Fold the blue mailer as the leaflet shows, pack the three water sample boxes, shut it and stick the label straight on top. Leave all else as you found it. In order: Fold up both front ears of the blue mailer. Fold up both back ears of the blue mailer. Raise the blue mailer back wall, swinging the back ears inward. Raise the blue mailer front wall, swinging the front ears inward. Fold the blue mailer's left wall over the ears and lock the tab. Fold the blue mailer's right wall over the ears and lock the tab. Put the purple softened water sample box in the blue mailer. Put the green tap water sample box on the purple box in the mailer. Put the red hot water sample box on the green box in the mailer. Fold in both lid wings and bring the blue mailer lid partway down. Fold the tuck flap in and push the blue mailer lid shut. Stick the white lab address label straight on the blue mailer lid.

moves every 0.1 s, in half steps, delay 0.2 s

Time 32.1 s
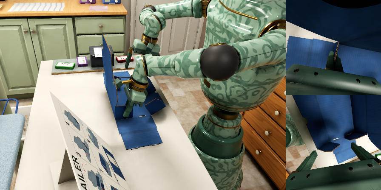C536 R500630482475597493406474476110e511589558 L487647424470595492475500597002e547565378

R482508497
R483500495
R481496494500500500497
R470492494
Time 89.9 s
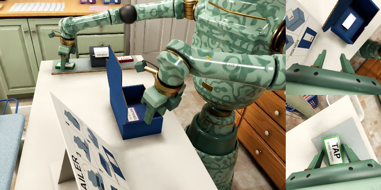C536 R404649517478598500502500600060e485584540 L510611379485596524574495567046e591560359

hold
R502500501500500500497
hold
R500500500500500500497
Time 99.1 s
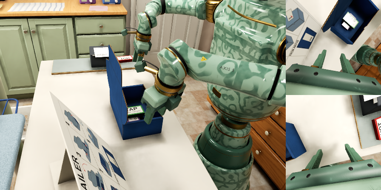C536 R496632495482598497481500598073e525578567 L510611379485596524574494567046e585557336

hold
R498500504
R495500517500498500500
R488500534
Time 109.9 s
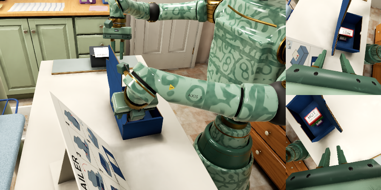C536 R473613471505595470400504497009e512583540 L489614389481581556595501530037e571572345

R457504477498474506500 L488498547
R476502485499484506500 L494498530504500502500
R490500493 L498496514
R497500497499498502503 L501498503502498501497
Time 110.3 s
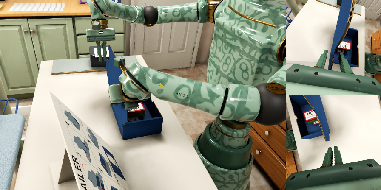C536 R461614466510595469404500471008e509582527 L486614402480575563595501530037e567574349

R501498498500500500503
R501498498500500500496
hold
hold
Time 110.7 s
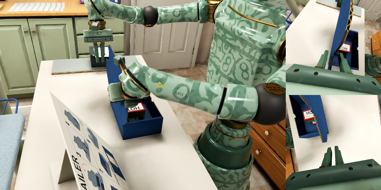C536 R460614465509595469405499469003e509582527 L486614403479574564595501531034e568574349

hold
hold
L502498501
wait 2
R504498485497500501495 L504498502497502501476
R508496466496502500500 L504498502497502501466
R513498455496502500500 L503498499499500502500
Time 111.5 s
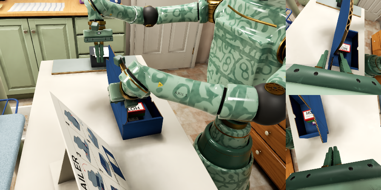C536 R460614465509595469405499469003e509582526 L486614403479574563595501531034e568574349

R516498457496500500509 L503498499
R522498470
R526500485496500500514e504518506
R526500496493500497500
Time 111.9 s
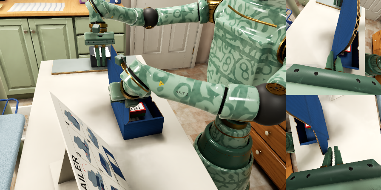C536 R463614456509593465405498470008e509583523 L486614403478575563595502530003e568574348

R525500498491500496514
R522500494490498498500
R522500490490498498511
R520500485489500495500
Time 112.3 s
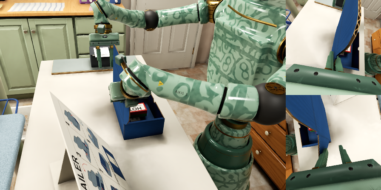C536 R468614455510591461405498470036e510586525 L486614403480575563596502528003e568574348

R519500480487500494507
R519498476485500496500
R518498473483500495500
R515498470485500496500
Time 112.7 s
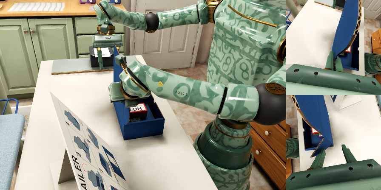C536 R472614451513587453405498470053e511589527 L486614403480575563596502529003e568574348

R513500469485500496497
R513498469485500496500
R513500471486500496487
R510500472488500497500
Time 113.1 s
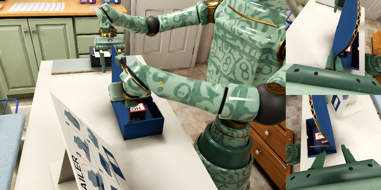C536 R474614445516581443405498470050e512593527 L486614403479575563595502530003e568574348

R508500475491500496484
R507500479493500497500
R503498484494500499478
R498498490
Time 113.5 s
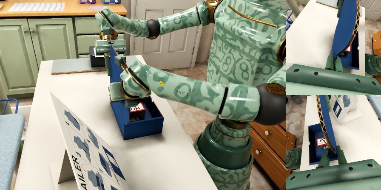C536 R477614439519575437405498470022e513597524 L486614403478575563595502531002e568574348

R499498493
R499498493
hold
hold
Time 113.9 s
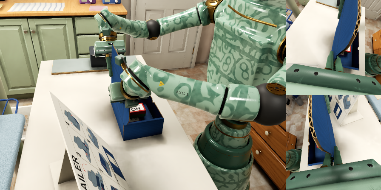C536 R476614438520575437405498469006e513597523 L486613402478575563595503530003e568574348

L509498499501500503526
L516498487498502506532
L522500459490500502500
L524500439482500497500
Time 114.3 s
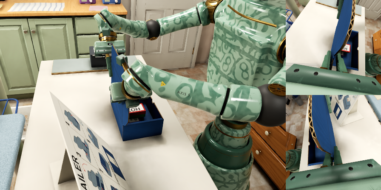C536 R476614438519575436405498469006e513596523 L487613402477575562595504530032e569574347

L525498422473498493500
L526498413467498490494e515460485
L525498422468498488500
L516498433472498490480
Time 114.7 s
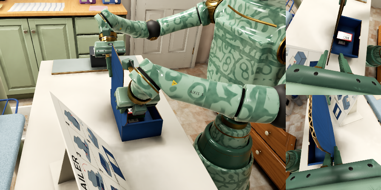C536 R476614438519575436405498470006e513597523 L493613386480586547595506529030e575568342

L497498455479500493500
L482496475485500496500
L484498491490500498500
hold
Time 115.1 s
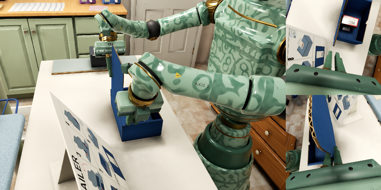C536 R476614438519575436405498470006e513597523 L493613375484593532595506529010e573564343

hold
hold
L478498495501502498490
L459498493501504498500
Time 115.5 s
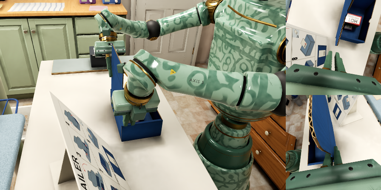C536 R476614438518575436405498470006e513597523 L492613374485594530595506529010e572564344

L464500508
L478500525
L488498538501500503500
L493498543504500502509
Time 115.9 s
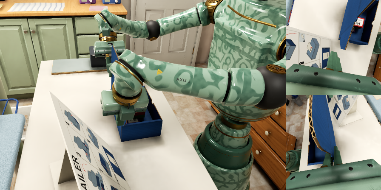C536 R476614438519575436405498470006e513597523 L485613376486594531596505527000e565564351

L504500537506500502500
L515500526506500502514
L521500518506500502500
L519500517508502501515
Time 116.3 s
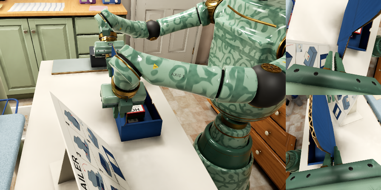C536 R476614438519575436405498469006e513597523 L484613383485593534596505528020e564565352

L514500519510502502500e514500487
L511500520510500502511
L509498524512500503500
L506500527514502504506
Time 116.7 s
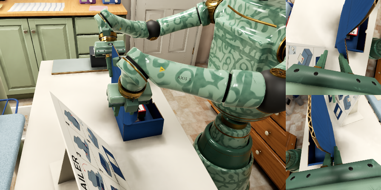C536 R476614438520575436405498468006e513597523 L488613387484590539596505527047e567566348

L503500529515502504500
L502500531517500505500
L498498534517500505500
L494498534515500504497
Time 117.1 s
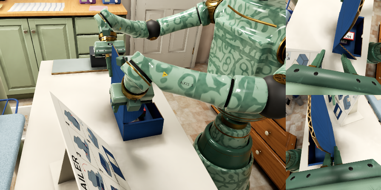C536 R476614438519575436405498468006e513597523 L489614392482586548596505527053e569568347

L493498532514500504500
L494498530514500504488
L494500528511500505500
L493500525509500504484
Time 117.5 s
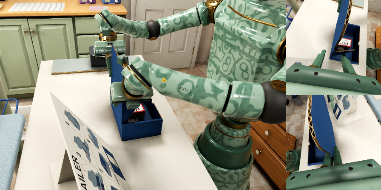C536 R476614438518575436405498470006e513597523 L487613399479579557596505527038e569571347

R505498498 L494500519507500503500
R505500498498500504500 L497500516504502506478
R509500499496500509500 L502500512500500511500
R513500501494502513500 L507502509497500516500
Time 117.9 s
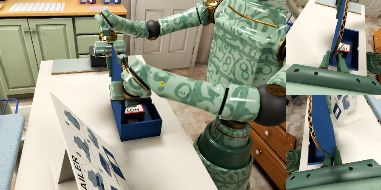C536 R476614438518575436405497469006e513597523 L486614403478575562596506527009e568574348

R519502502493502521500 L513504510494500524500
R525504502491502531500 L519506512493498532500
R534508502488500538500 L525510513489498541500e554512460
R538512503487500545500e548564540 L529516513488498547500e559516460
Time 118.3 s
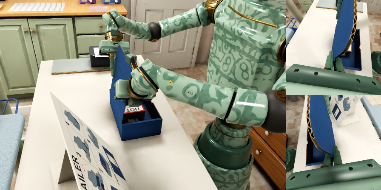C536 R478615439507574433406482470006e515601528 L488614404468573560594520526006e572576345

R540518502486498548500 L534520512487500551500
R540522502483498549500 L532524512486500553500
R537524501483498549500 L528528512487500551500
R532522501486496542500 L523526512490500544500
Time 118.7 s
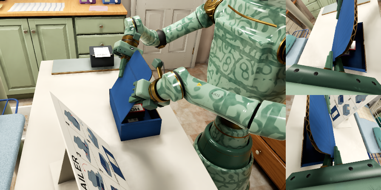C536 R485618441482566427419448473006e525613537 L495617406443563553581555522006e584579337

R527518498489496535500 L519522512493500536500
R521514496492496523500 L511516509495500526500
R513508495493498510500 L506510507
hold
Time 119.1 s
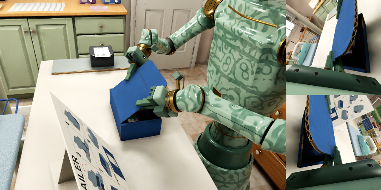C536 R490622443463551422439423479006e539625543 L500622408426547548560579516006e595589334

hold
R505498493498498499500 L501504507504498502521
L505508504504496502531
L511508494
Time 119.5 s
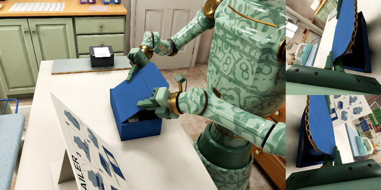C536 R491623443462548421442421480006e542627545 L500622408424545548557581515008e597592334

L514504478
L516498468
R503502499 L519494465
L524490465
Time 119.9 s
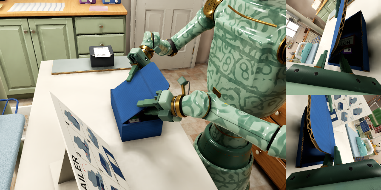C536 R491623442462548421442421480006e542627544 L503623404423544547557581517037e601592333

L527484464499500497495
L521464461496494489500
L514446462495488481500
L511436479496486474500
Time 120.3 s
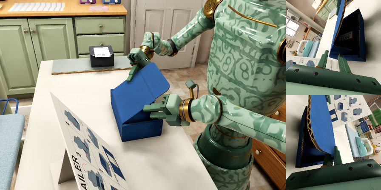C536 R491623442462548421442421480006e542627544 L508619396424547545559579517032e608584329

L512432498496486470500
L510432522496488468500
L508436543496490468500
L504454567497492471500
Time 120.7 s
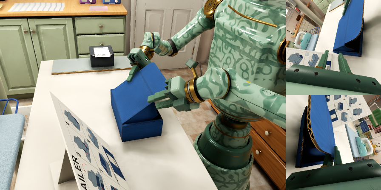C536 R491623442462548421442421480006e542627544 L510607394430561537571568521032e607576328

L501472583499496478500
L499484593499498482500
L499490593501498483500
L498492595501496483500e416460558
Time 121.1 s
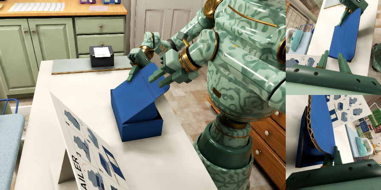C536 R491623442462548421442421480006e542627544 L511598409442575533581553524032e590567333

L496492594500498485500
L495494593501498487500
L491500592503498488500
L491510592503500488500
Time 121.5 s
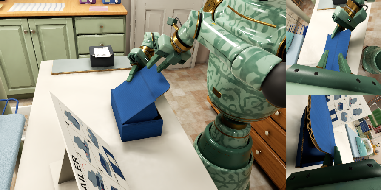C536 R491623442462548421442421480006e542628544 L511597430451581532587542525032e571560345

L495520587502500490500
L507528560502500494500
L520532530
L527538514
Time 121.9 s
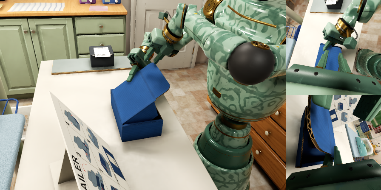C536 R491623442462548421442421480006e542627544 L510601450458585532590534527032e557557363

L528542510
R500498500 L523544508
L515544504
L508544501
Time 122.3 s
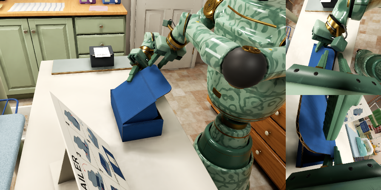C536 R491623442463548421442421480006e542628544 L515608452458584533590535527032e556560363

L503550499501500498497
L493548497
L487544494
L483536493
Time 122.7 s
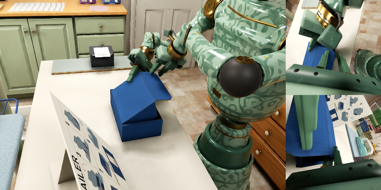C536 R491623442462548421443421479006e542628544 L515618452458584533590535527029e556568363

L482530492499500497500
L482524492
L482520492
hold
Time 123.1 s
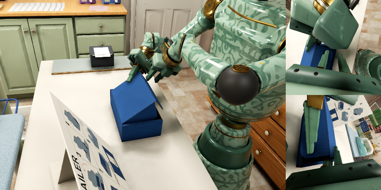C536 R491623442462548421442421479006e542628544 L512623451458584533590535527029e556572363

L495506496
hold
hold
L497504492
L496506489500502500500
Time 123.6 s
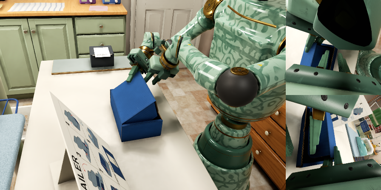C536 R491623442462548421442421479006e542627544 L510625451458584533590534527029e556573363

R504500502497498501500 L492510488
R506502502496498505500 L491512492
R507506503495498511500 L493516495
R511510505496498515500e536518507 L497520497
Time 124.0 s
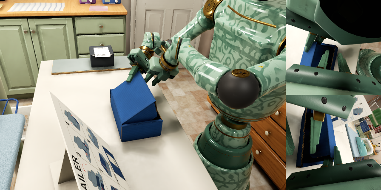C536 R491623442462548421443421480006e542628544 L510626450459584534590534526029e557574362

R511510505495498517500e540518508 L502522496
R512512503495498517500e535514511 L503522497
R512512503494498513500 L503520497
R509510504495498511500 L503516497
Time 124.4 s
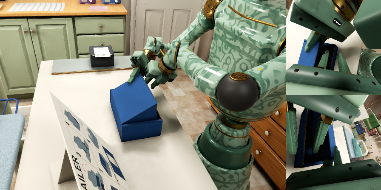C536 R492625442457540419452414482006e549631545 L509630450459584534590534526029e557577363

R507504503497500507500 L502510496
R506502502499500502500
hold
L497500497
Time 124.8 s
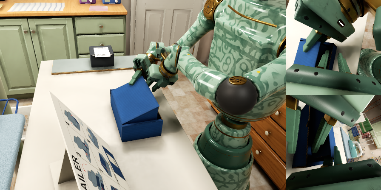C536 R493627443454534418460409485006e554633546 L510633450459584534591534526029e557579363

L499498497
R506504502498498504500 L507488499
R507508503498498510500 L513474499498498499489
R507512503497500512500 L517452490492496494500
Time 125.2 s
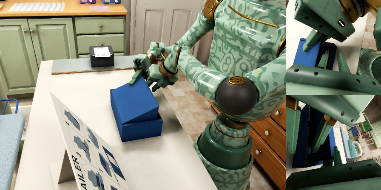C536 R493627443454533418461409485006e554633546 L511633450459585534591534526029e557579363

R506512502498500510500 L518440477486496487481
L512446468481494483500
L502456460478492480491
R502504501 L492466453479492478500
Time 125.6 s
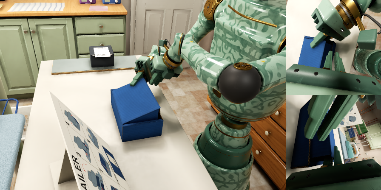C536 R494628443451528417468406487006e557634547 L515622446465590525592529526009e556566363

L482474451479494478500
L466490446482496477500
L454502445487498479500
L457508453491498485500
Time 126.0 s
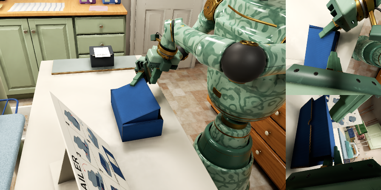C536 R494628443451528417468406487006e557634547 L512617437478597511594519527000e555558365

L469508465493498491500
L484504482496498494500
hold
hold
